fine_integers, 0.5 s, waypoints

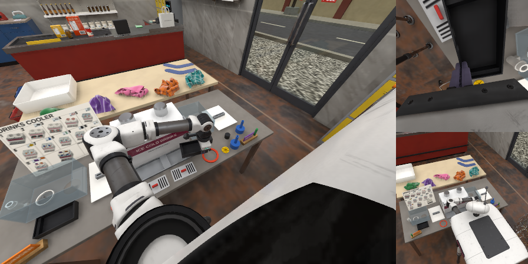R 581 -273 119, 1 0 -100, 96 -27 1, 2. Base. Camera 238 -40 742, 58 -34 -74, -51 -86 0
58128,-27286,11934,25010,18939,56,231,0,0,0

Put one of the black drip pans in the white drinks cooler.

65070,-21205,6633,22305,22025,156,16,0,-3,0
